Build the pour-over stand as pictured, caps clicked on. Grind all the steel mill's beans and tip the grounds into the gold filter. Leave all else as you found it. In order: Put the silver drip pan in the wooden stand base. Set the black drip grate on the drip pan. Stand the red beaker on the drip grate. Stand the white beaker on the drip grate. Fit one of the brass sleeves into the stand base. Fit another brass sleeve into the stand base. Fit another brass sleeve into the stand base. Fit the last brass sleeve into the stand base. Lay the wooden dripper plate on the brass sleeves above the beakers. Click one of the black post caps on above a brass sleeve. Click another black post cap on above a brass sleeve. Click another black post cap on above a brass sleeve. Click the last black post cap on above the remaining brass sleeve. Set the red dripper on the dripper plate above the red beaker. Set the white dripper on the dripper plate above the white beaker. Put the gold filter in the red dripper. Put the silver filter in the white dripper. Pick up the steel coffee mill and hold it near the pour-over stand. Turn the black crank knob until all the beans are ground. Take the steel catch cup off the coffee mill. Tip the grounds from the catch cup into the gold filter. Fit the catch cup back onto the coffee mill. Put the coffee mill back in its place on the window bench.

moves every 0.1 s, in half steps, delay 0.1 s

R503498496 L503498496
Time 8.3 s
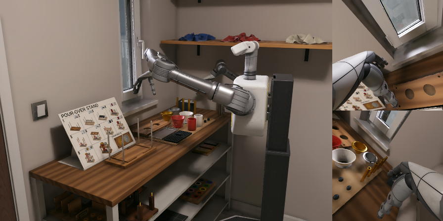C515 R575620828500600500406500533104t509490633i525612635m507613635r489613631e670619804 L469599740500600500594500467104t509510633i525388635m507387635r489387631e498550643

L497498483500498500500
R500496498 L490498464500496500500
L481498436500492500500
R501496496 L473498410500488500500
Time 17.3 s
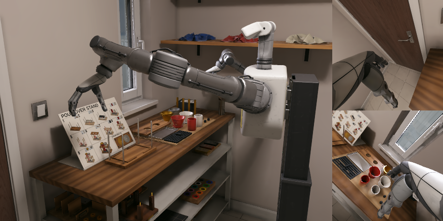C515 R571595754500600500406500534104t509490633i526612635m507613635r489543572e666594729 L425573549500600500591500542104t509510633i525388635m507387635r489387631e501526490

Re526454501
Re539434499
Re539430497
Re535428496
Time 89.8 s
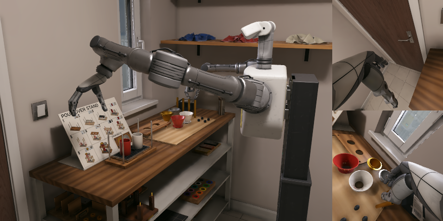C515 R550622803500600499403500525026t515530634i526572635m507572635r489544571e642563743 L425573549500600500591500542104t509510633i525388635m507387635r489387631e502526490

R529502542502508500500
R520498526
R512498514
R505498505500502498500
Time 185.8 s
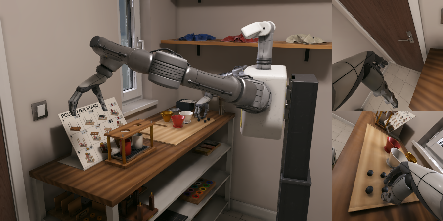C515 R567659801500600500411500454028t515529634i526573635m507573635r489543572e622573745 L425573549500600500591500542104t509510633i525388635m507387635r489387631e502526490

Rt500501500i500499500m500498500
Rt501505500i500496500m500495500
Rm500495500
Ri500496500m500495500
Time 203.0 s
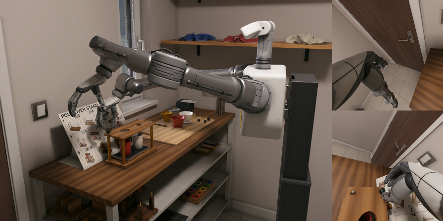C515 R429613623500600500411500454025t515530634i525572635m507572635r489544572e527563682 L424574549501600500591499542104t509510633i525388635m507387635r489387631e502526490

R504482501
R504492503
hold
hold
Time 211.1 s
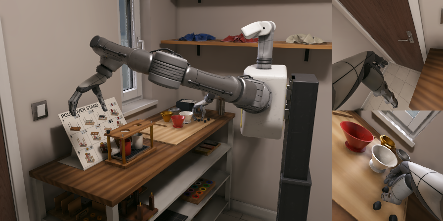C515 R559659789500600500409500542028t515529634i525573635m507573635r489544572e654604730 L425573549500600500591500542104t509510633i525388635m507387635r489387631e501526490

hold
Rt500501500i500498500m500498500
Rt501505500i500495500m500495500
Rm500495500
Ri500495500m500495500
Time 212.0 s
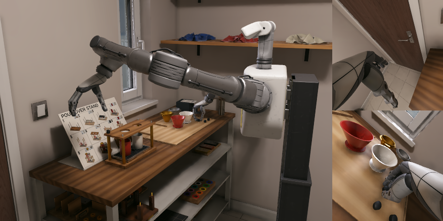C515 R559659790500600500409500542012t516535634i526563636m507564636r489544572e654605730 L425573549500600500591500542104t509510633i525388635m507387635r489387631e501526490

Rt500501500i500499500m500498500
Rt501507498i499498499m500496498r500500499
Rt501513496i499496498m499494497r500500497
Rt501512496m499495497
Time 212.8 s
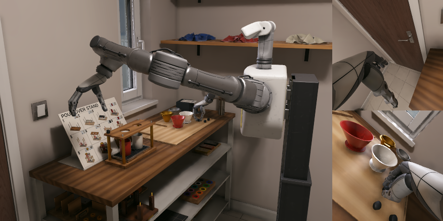C515 R559659790500600500409500542010t516536634i525562635m506563635r489544566e654605730 L425573549500600500591500542104t509510633i525388635m507387635r489387631e501526490

Rt501510497r500501497
R501494496t500510497r500501497
R501476496t500510497r500501497
R501452496t500510497
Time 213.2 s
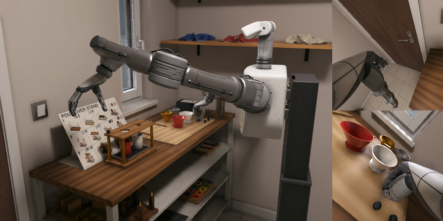C515 R559658789500600500409500542010t516536634i525562635m506563635r489545562e655604730 L425573549500600500591500542104t509510633i525388635m507387635r489387631e501526490

R497426491t500510497r500501498
R489410480500498500500t500510497
R478406462498496500500t500511497r499501499
R467410445500494500500t500512496i499494498m500494497
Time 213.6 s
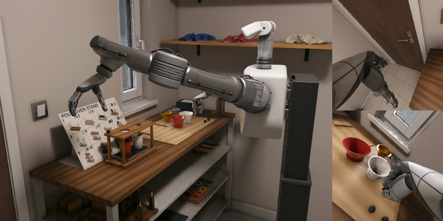C515 R556641786500600500409500541010t516536634i525562635m506563635r489546560e656596733 L425573549500600500591500542104t509510633i525388635m507387635r489387631e501526490

R458422430t500513496i499493498m500493497
R451434420498496500500t500514496
R448446416498494500500t500514495
R447454411498494500500t500514495
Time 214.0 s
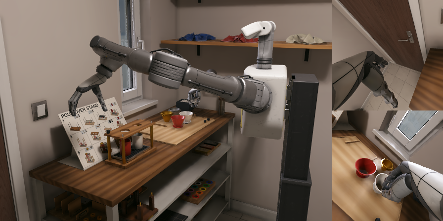C515 R546627770501600500407500537009t516536634i526562636m507563635r488546560e653591736 L425573549500600500591500542104t509510633i525388635m507387635r489387631e501526490

R445462409500494502500t500514495e457504513
R443464407500494502500t500513496
R443470407498494502500t500513496
R443472407498494500500t500513496
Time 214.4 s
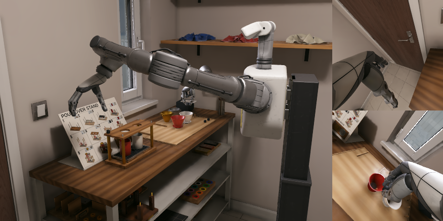C515 R535620751500600500406500534009t516537634i526562636m507563635r488546560e645592738 L425573549500600500591500542104t509510633i525388635m507387635r489387631e501526490

R443476407500494500500t500513496
R442476404500492500500t500513496
R442478404498492502500t500513496
R441480406498494502500t500513496
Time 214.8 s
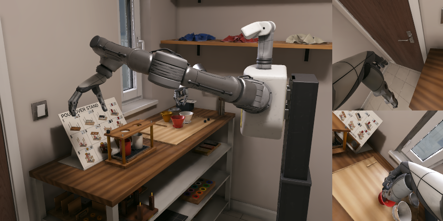C515 R522615731501600500404500529009t516536634i526562636m507563635r488546560e629593741 L425573549500600500591500542104t509510633i525388635m507387635r489387631e501526490

R441482406498494502500t500513496
R442482404500492502500t500513496
R444482405500492500500t500513496i498493497
R444482405500492500500t500513496
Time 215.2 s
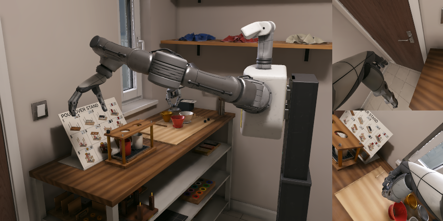C515 R511612714500600500403500525009t516536634i526562636m507563635r488546560e615596740 L425573549500600500591500542104t509510633i525388635m507387635r489387631e501526490

R444484405t500513496
R441486406500494502500t500514496
R441486406498492502500t500514496
R443486407498492500500t500514496
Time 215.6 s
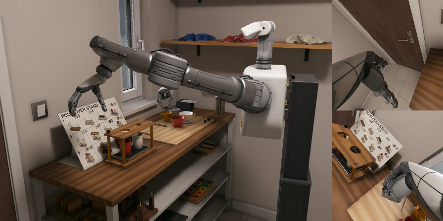C515 R497609691500600500402500520010t516536634i525562635m507563635r488546560e587599733 L424574549500600500591500542104t509510633i525388635m507387635r489387631e502526490

R444488405500494500500t500514496
R444488405500494502500t499512496
R444488405500492502500t500514496
R443488407500494502500t499512497i499494498m500494498
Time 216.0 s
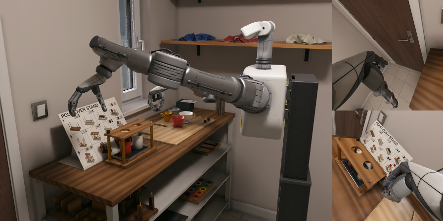C515 R486607674501600500401501516010t516536634i525562635m507562635r488546560e571599725 L424574549500600500591500542104t509510633i525388635m507387635r489387631e502526490

R443488407500494502500t499510497i499495498m500495498
R443490409498494502500t499512496i499494498m500494498
R443490407498494502500t499514496
R443492407500494502500t500514495i499493498m499493497
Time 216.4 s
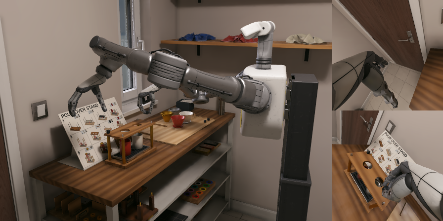C515 R472605651501600500401501511010t516536634i525562635m507563636r488546560e550596707 L424574549500600500591500542104t509510633i525388635m507387635r489387631e502526490

R443490407500494502500t499514496
R445492409500496502500t499514496
R445494409500496502500t499513496
R445496409500496502500t499513496
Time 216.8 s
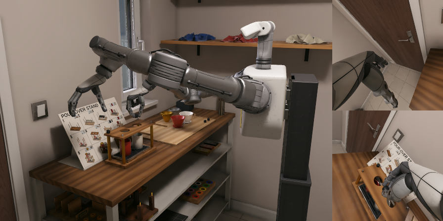C515 R461604634501600500400501508009t516537634i526562635m506563636r488546560e539593695 L424574549500600500591500542104t509510633i525388635m507387635r489387631e502526490

R446498413498496502500t499514496
R451500422498496502500t499514496
R462506440t499514496
R473512457499498504500t499513496
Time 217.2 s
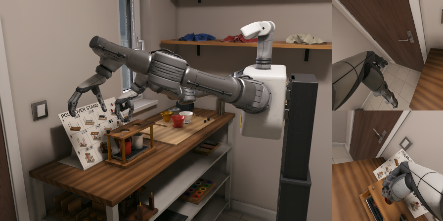C515 R449604614501600500400501505009t516537634i526562635m506563636r488546560e529587675 L424574549500600500591500542104t509510633i525388635m507387635r489387631e502526490

R487516479t499513496e495500481
R499518496t499514496
R504512503t499511496i499494498m500494497
R504506503t498509497i499495498m500495498
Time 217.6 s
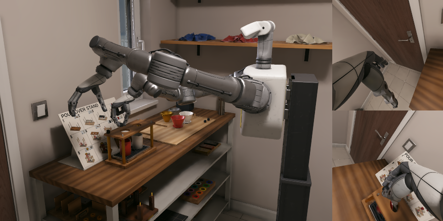C515 R447608611500600500400500504009t516536634i526562635m506563636r488546560e528587673 L424574549500600500591500542104t509510633i525388635m507387635r489387631e502526490

R502502502t498509497
R502504500t498510497
Rt499510497i499496499
Rt499510497
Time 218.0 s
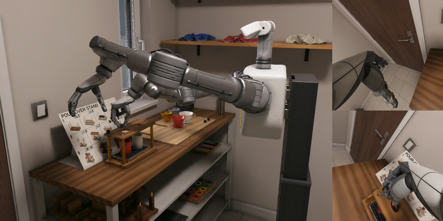C515 R446609611500600500400500504010t516536634i526561635m507563636r488546560e529589673 L424574549501600500591499542104t509510633i525388635m507387635r489387631e502526490

R504498503t498510497
Rt498510497
Rt498510497
Rt498510497
Rt498510497
Rt498510497
R506498503t498510497
Rt498510497
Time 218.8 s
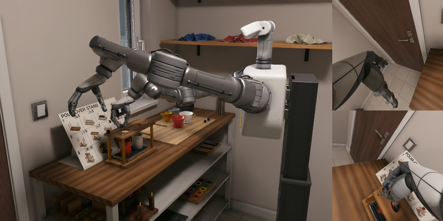C515 R446609611500600500400500504010t516536634i526562636m507563636r488546560e529589673 L424574549500600500591499542104t509510633i525388635m507387635r489387631e502526490

Rt498510497
R504498503t498510497
Rt498510497
Rt498510497
R504506501t498510497
R508522499t498510497
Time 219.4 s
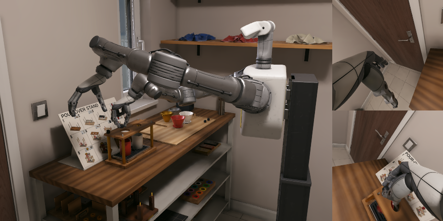C515 R447609612500600500400500504010t516536634i526562636m507563636r488546560e529589673 L424574549500600500591499542104t509510633i525388635m507387635r489387631e502526490

R508534499t498510497i499495498
R506534501t498510497
R504526501t498510497
R504518501t498510497
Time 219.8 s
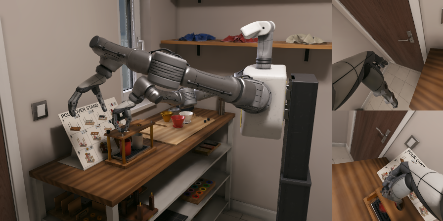C515 R447616611500600500400500504010t516536634i526561635m507563636r488546560e531594673 L424574549500600500591499542104t509510633i525388635m507387635r489387631e502526490

R504512501t498510497
R504506501t498510497
Rt498510497
Rt498510497
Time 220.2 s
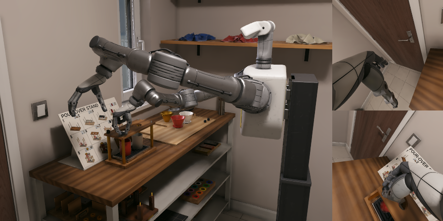C515 R448618611500600500400500504010t516536634i526561635m507563636r488546560e531595673 L424574549500600500591499542104t509510633i525388635m507387635r489387631e502526490

R504498503t498510497
Rt498510497
Rt498510497
R504500501t498507498i499496499m500496498
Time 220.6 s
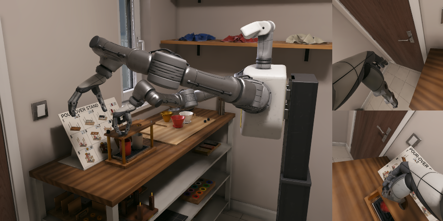C515 R448619611500600500400500504010t516536634i526561635m507563636r488546560e531595674 L424574549500600500591499542104t509510633i525388635m507387635r489387631e502526490

R504502501t498506498i499497499m500497498r501500501
R504502501t499503499i499499499m500498499
Rt500501500i500499500m500499500r499500500
Rt500499500i501500500m500500501r499500499
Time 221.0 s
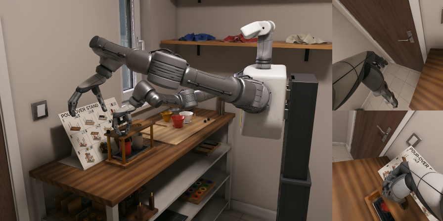C515 R448619611500600500400500504011t516535634i526562635m507563635r489546561e532595674 L424574549500600500591499542104t509510633i525388635m507387635r489387631e502526490

Ri500501500m500501500
Rt500499500
Rt500499500i500501500m500501500
Rt499496500i500505500m500505500r500500501
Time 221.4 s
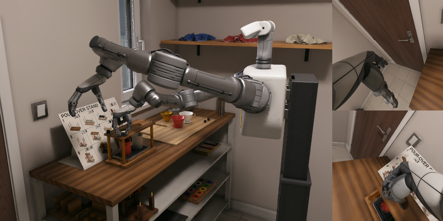C515 R448619611500600500400500504014t516534634i526563635m507565636r488546560e532595674 L424574549500600500591499542104t509510633i525388635m507387635r489387631e502526490

Rt499495500i500510500m500509499r501498505
Ri499507500m500507499r501497507
Rt500499500m500503500r501498507
Rr500499506
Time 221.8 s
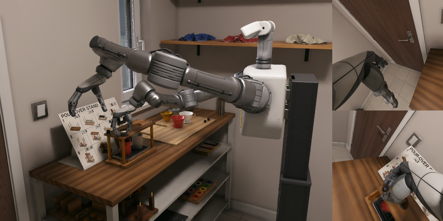C515 R448619611500600500400500504027t515529634i526572635m507573635r489544566e532595674 L424574549500600500591499542104t509510633i525388635m507387635r489387631e502526490

Rm500499500
R504490503
R504476503r500500501
R513472504
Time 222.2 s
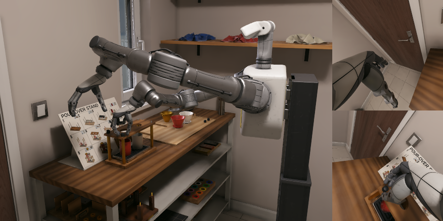C515 R448619611500600500400500504026t515530634i525572635m507572635r489543571e531595674 L424574549500600500591499542104t509510633i525388635m507387635r489387631e502526490

R527480509
R532494514
R524506512
R515514507
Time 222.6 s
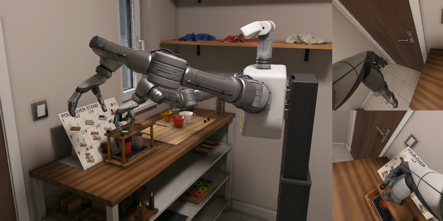C515 R452615613499600500400499504026t515530634i525572635m507572635r489543571e533596677 L425574549501600500591499542104t509510633i525388635m507387635r489387631e502526490

R508518501e503504505
R506524501
R504532501i500499500
R504534503
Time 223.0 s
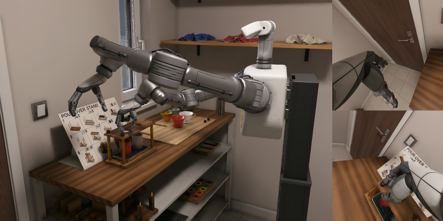C515 R453616613497600499400497504026t515530634i525573635m507572635r489543571e533596678 L425573549500600500591500542104t509510633i525388635m507387635r489387631e501526490

R504536503
Ri501498501
R506534501
Ri501499502
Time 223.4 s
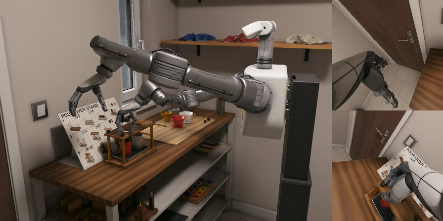C515 R453617614496600499400496505026t515530634i526571634m507572635r489543571e534597678 L425573549500600500591500542104t509510633i525388635m507387635r489387631e501526490

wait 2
R506516501i500500502
R504500501
R493494495
R481494491
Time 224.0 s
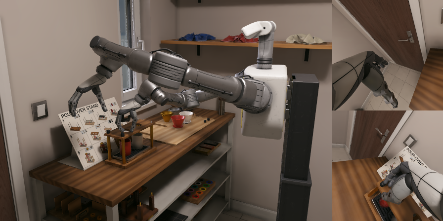C515 R452616614498600499400498504025t515530634i525571636m507572635r489543571e533596677 L424574549501600500591499542104t509510633i525388635m507387635r489387631e501526490

R478500488
R481510491i500501499
R492518497
R500518500
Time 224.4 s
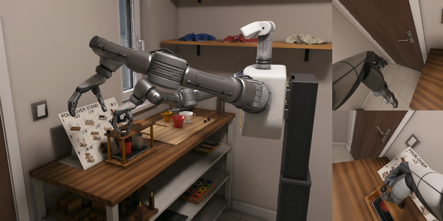C515 R448618611500600500400500504026t515530634i526571636m507572635r489543571e531594674 L425573549500600500591500542104t509510633i525388635m507387635r489387631e502526490

R502510502
hold
R504498501
Rt500502500i500498500m500498500
